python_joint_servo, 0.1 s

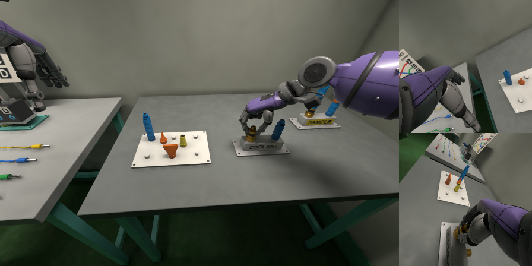R joints 140 77 -108 102 110 -54 -28, 511 -315 86, -1 -1 -100, 68 73 -1, 18, tips 15 31 124, 24 64 125, 7 64 126, -10 40 59. L joints 125 43 -57 100 66 -100 47, 577 184 262, 0 0 -100, -100 0 0, 96, tips 15 12 123, 21 -106 124, 4 -106 125, -13 -107 122. Torso joints 329. Camera 194 -25 399, 73 -23 -64, -30 -95 0
right.servo_j([2.446, 1.349, -1.893, 1.781, 1.913, -0.950, -0.495])
right.gripper.move(0.018)
right.move_thumb(0.015, 0.031, 0.124)
right.move_index(0.024, 0.064, 0.125)
right.move_middle(0.007, 0.064, 0.126)
right.move_ring(-0.010, 0.040, 0.059)
left.servo_j([2.174, 0.757, -0.994, 1.744, 1.156, -1.753, 0.820])
left.gripper.move(0.096)
left.move_thumb(0.015, 0.012, 0.123)
left.move_index(0.021, -0.106, 0.124)
left.move_middle(0.004, -0.106, 0.125)
left.move_ring(-0.013, -0.107, 0.122)
torso.move(0.329)

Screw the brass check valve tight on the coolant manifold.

right.servo_j([2.474, 1.402, -1.909, 1.958, 1.509, -0.901, 0.170])
right.gripper.move(0.003)
right.move_thumb(0.017, 0.054, 0.116)
right.move_index(0.022, 0.052, 0.121)
right.move_middle(0.006, 0.051, 0.120)
right.move_ring(-0.010, 0.041, 0.058)
left.servo_j([2.174, 0.756, -0.995, 1.743, 1.155, -1.753, 0.820])
